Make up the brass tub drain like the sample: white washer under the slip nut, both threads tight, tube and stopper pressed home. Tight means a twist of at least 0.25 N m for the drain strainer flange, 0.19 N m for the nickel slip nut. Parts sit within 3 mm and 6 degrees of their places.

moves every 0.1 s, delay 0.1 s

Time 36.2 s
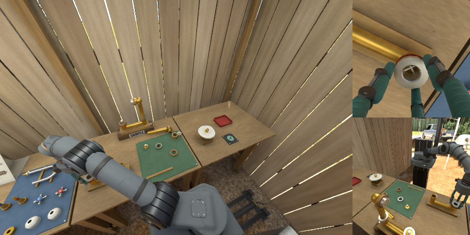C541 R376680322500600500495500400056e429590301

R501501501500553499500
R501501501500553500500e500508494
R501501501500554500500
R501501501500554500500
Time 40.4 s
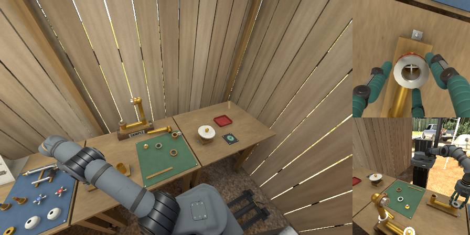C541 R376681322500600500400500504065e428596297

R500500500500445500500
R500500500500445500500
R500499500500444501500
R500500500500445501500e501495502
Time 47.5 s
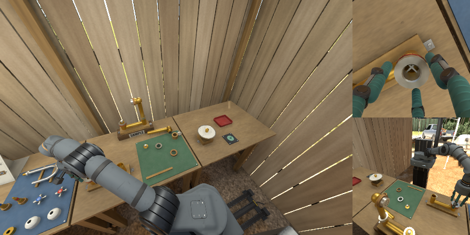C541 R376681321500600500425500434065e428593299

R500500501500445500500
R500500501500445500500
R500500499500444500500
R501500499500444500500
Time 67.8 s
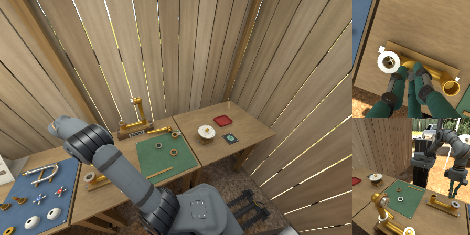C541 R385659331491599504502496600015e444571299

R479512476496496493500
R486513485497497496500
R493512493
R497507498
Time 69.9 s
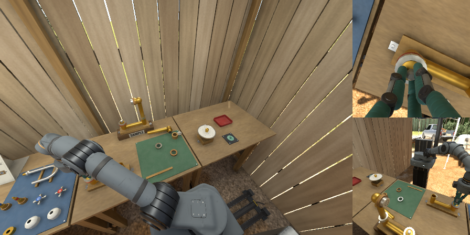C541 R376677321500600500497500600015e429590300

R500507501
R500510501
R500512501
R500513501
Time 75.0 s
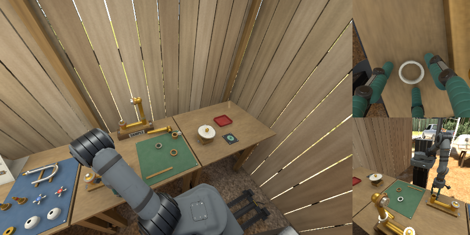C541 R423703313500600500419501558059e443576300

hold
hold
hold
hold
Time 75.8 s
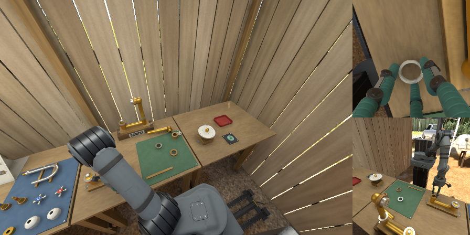C541 R423696313499600500419499559042e445572298

R495444514502508505500
R493446521501510503500
R490452530499511500500
R489461537498510497500
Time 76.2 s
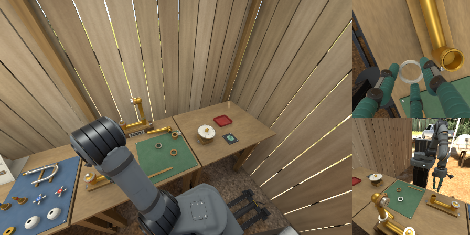C541 R420672321492600504428491569042e459558293

R488477539497508495500
R489492535497506495500
R492504524498504496500
R496510512
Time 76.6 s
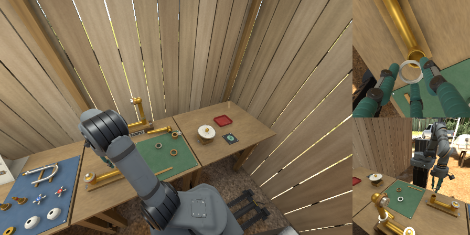C541 R415664336499600500436499577042e457561302

R498507504
hold
hold
hold
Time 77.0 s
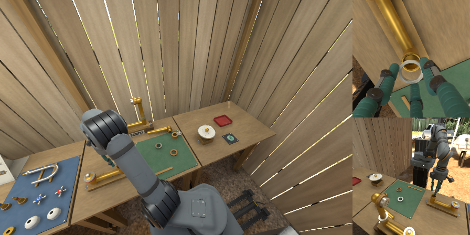C541 R414666338500600500437500577042e454563306

R501511500
R502521500
R501522500
R500517501
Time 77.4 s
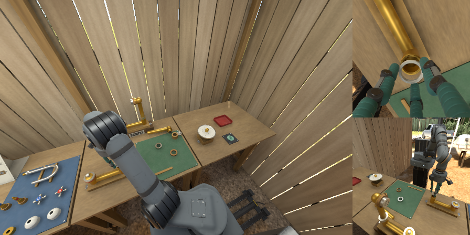C541 R415672338500600500437500577042e453565307

R500514500
R501511500
R500506500
R500502500
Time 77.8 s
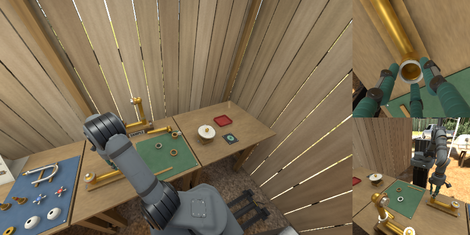C541 R415677338500600500437500577042e451568308

hold
hold
R500500500
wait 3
R499500500500500500512
hold
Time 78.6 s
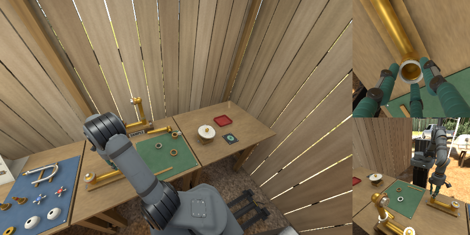C541 R415677338500600500437500577042e451567308

hold
hold
R501497501
R501488500
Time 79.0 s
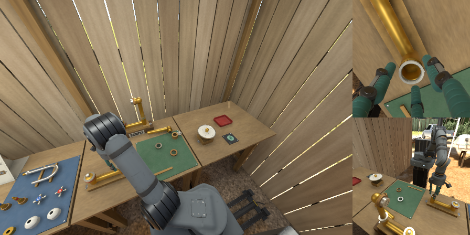C541 R415677338500600500437500577054e451567308

R505479504501498501521
R515473516503492504500
R526474527505488507500
R534484535508485508500
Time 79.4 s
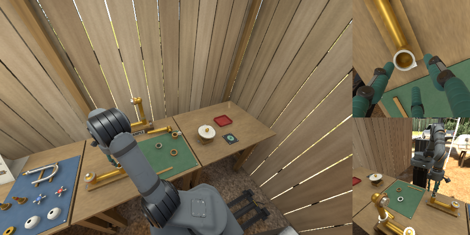C541 R419668343495600504431494572062e457562307

R537495538510482507500
R538502540511479504500
R540506540510477500500
R542510540508476496500
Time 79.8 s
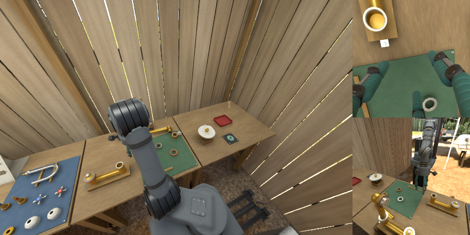C541 R435666360483597515414478546075e471555311

R541514540506476493500
R539518538502476491500
R537522535498478489500
R536526532494480489500
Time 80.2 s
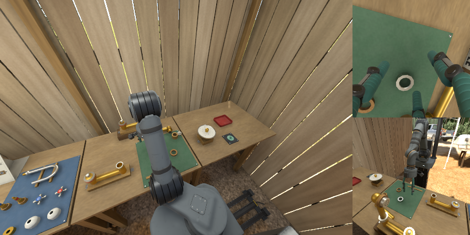C541 R453673377488598515402486511075e478558326

R532528527491483490500
R526530522492487493500
R518529516495491496500
R509522508498495498500
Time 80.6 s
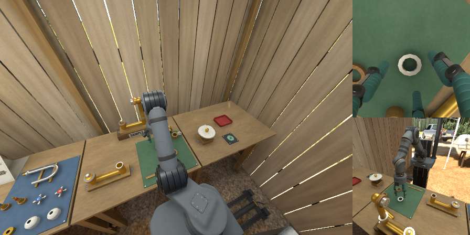C541 R466685388499600501401499488075e480569346

R503513503500497500500
hold
hold
R500500500
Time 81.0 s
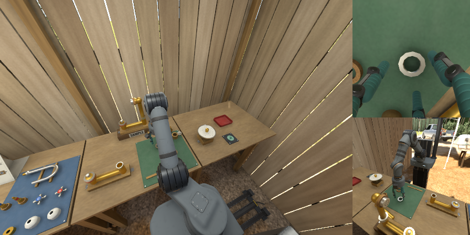C541 R467690390500600500401500484075e481573352

hold
R500504500
R499514499
R498522499
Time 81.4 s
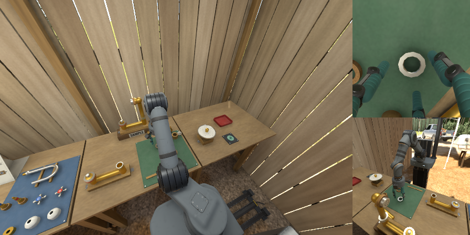C541 R467692390500600500401500484075e480574353

R499523500
R500519501
R500511500
R500505500
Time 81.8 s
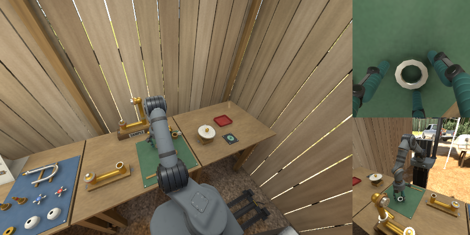C541 R467701389500600499401500484075e479580356

hold
hold
R500500500500500499469
hold
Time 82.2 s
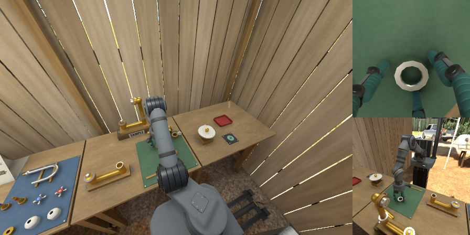C541 R467702390500600500401500484075e478581357

R500500500500500500500
hold
hold
hold
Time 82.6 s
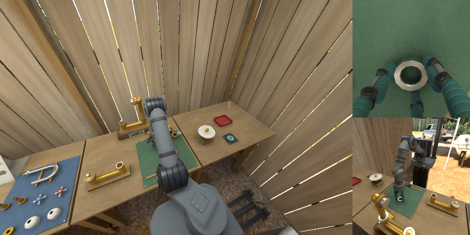C541 R467702390500600500401500484052e478581357

hold
R500500500500500500491
hold
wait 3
R499490500500498500500
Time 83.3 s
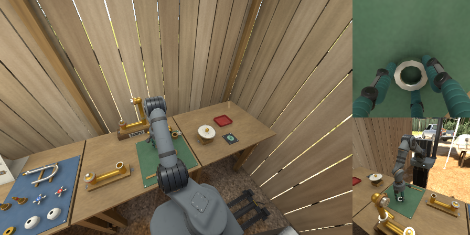C541 R467702390500600500401500484051e478581357

R498477498501493501500
R494463494504483502500
R488454489507473502500
R483453485510466502500
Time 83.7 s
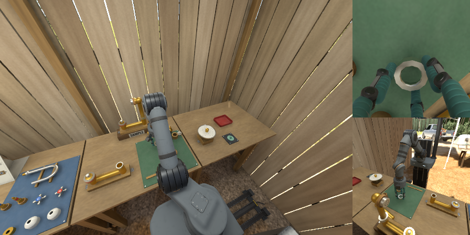C541 R465690388497600504406499465051e480573351

R480458483511461502500
R478462481510458500500
R476466479509457498500
R474471477508456497500
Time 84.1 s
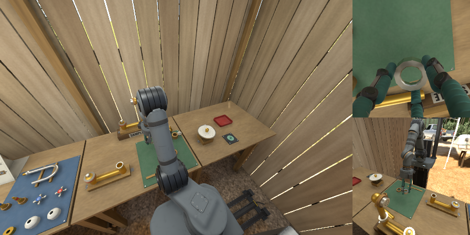C541 R456671380489598517443508418051e482558333

R473474475507455495500e501488472
R473477474506455494500e499492476
R471481472505455493500
R470485472504455492500
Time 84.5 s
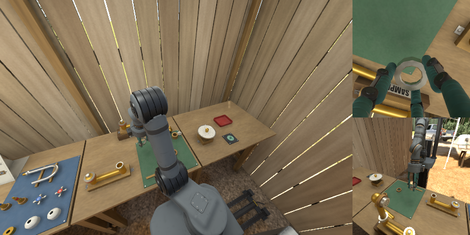C541 R445660369484597518509520402051e483552320

R469488471503455492500
R468492468501455492500
R467496466499456491500
R466502465497459489500
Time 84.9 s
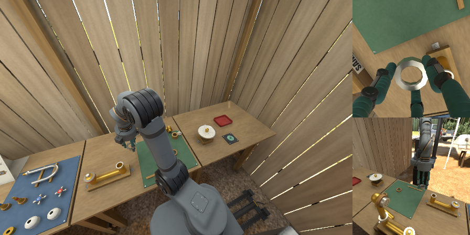C541 R431656355487598511571518432051e480551315

R466507466496462490500
R470514470496468492500
R476519475497475495500
R485519484498484498500
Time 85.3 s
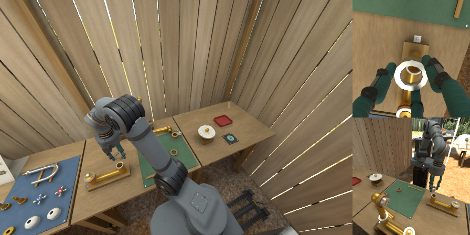C541 R418660341499600501598501479051e466557316

R493514493499492500500
R498507499
hold
R501500500500500500500
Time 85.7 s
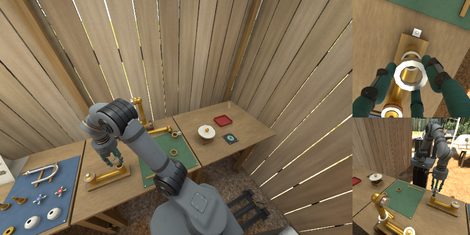C541 R415665338500600500600500490051e459560316

hold
R500501500
R501510501
R501519501
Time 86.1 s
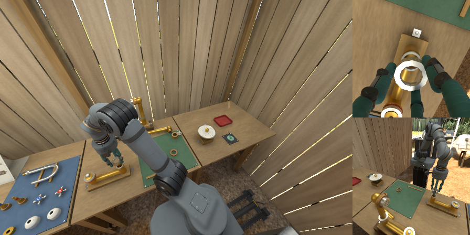C541 R415666338500600500600500490051e459561316

R501521500
R500516500
R500511500
R500509500
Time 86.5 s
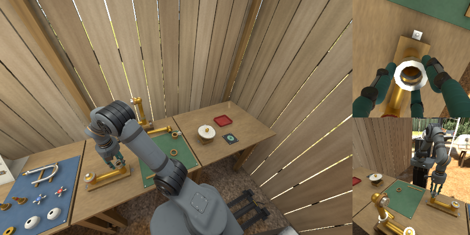C541 R415674338500600500600500490051e456563318

R500507500
R500506500
R500504500
R500503500
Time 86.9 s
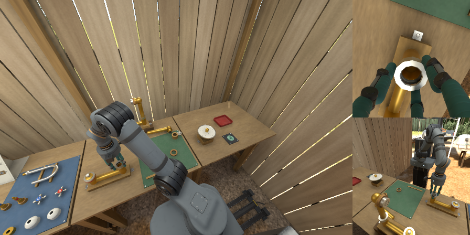C541 R415678338500600500600500490051e455565319

R501502500
hold
hold
R500500500
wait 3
R500501500500524500508
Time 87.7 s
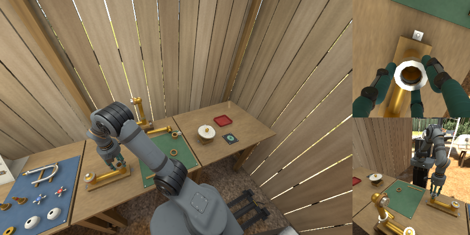C541 R415678338500600500600500490051e454565319

R501502500500547500500
R501502500500554500500
R501502500499555500500
R501502500499555500500
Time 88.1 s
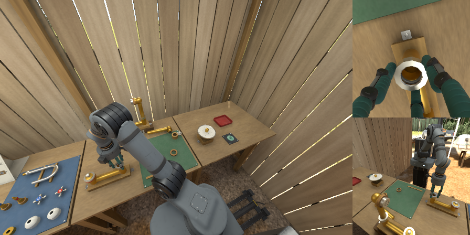C541 R415678338500600501572501431052e454565318

R501501500499555500500
R501501500499554500500
R501501500499555500500
R501501501499555500500
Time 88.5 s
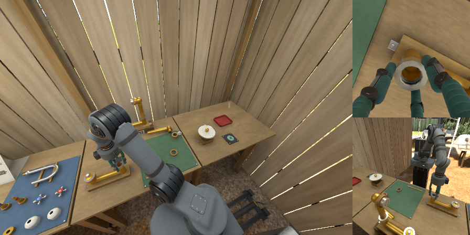C541 R415678338500600500496500400052e453565316

R501501501499555500500
R501501501499555500500
R501501501499555500500
R501501501499554500500
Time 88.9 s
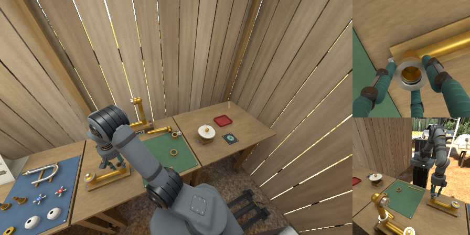C541 R415678338500600500423500437052e452565315

R501501501500554500500
R501501501500555499500
R501501501500555499500
R501501501500555500500
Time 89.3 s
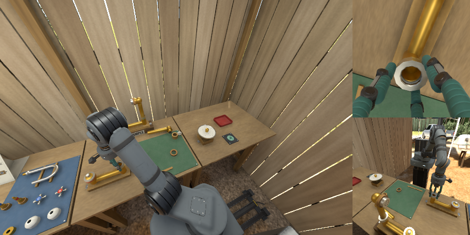C541 R415678338500600500401500516052e451566313

R501501501500555500500e498504493
R501501501500554500500
R501501501500554500500
R501501501500555500500
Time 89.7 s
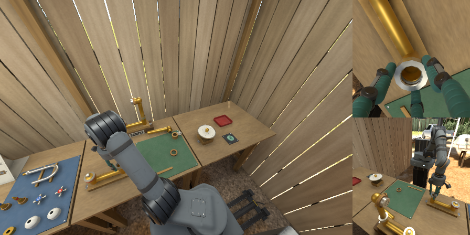C541 R415679338500600500446500584052e451567310

R501501501500555500500
R501500501499554499500
R501500501499550499500
R501500501500532500500
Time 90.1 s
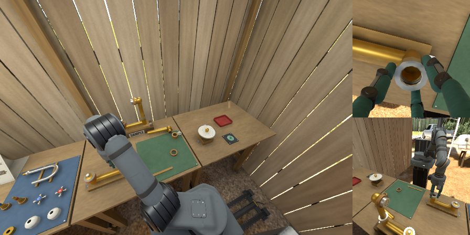C541 R415679338500600500526500597052e451568308

hold
hold
R501500501500500500500
R500500500
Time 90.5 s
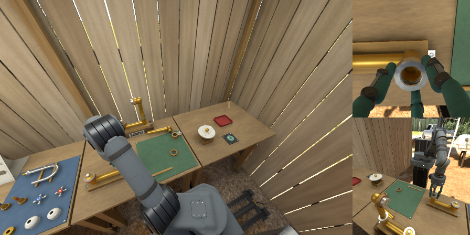C541 R415679338500600500543500590052e451569308

hold
hold
hold
R500500500500500500500
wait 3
R500500500500500500510
hold
hold
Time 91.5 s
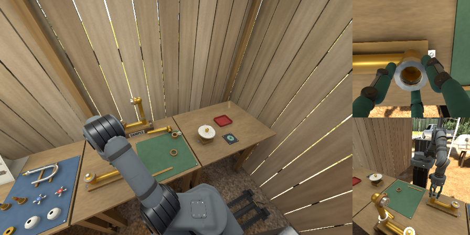C541 R415679338500600500544500590052e450569308

hold
hold
R500500500500485500500
R501500501500462500500
